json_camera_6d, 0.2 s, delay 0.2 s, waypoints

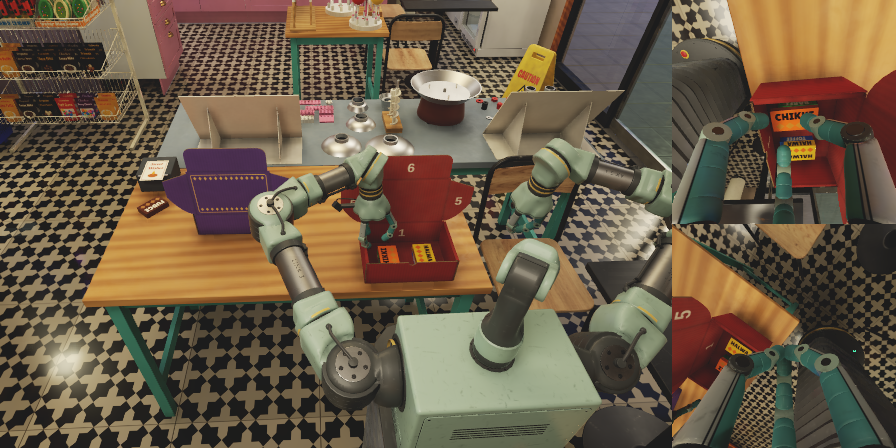R 456 7 1128, -4 59 80, 13 80 -58, 0, tips 0 -7 148, 7 4 147, -6 4 148. L 102 36 1219, 9 75 66, -47 -55 69, 42, tips 0 29 146, 25 -14 147, -26 -15 146. Base. Camera 985, 1 -74 -67
{"right": {"position": [0.456, 0.007, 1.128], "rotation": [0.991, -0.075, 0.110, 0.125, 0.802, -0.583], "gripper": 0.000, "thumb": [0.000, -0.007, 0.148], "index": [0.007, 0.004, 0.147], "middle": [-0.006, 0.004, 0.148]}, "left": {"position": [0.102, 0.036, 1.219], "rotation": [-0.880, 0.370, -0.298, -0.465, -0.550, 0.693], "gripper": 0.042, "thumb": [0.000, 0.029, 0.146], "index": [0.025, -0.014, 0.147], "middle": [-0.026, -0.015, 0.146]}, "base": [0.000, 0.000, 0.000]}

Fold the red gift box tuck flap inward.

{"right": {"position": [0.392, -0.045, 1.123], "rotation": [0.991, -0.077, 0.114, 0.129, 0.813, -0.569], "gripper": 0.000, "thumb": [0.000, -0.002, 0.145], "index": [0.002, 0.001, 0.144], "middle": [0.000, 0.001, 0.144]}, "left": {"position": [0.094, 0.045, 1.214], "rotation": [-0.756, 0.512, -0.408, -0.638, -0.438, 0.633], "gripper": 0.028, "thumb": [0.000, 0.023, 0.146], "index": [0.017, -0.009, 0.147], "middle": [-0.019, -0.012, 0.146]}, "base": [0.000, 0.000, 0.000]}
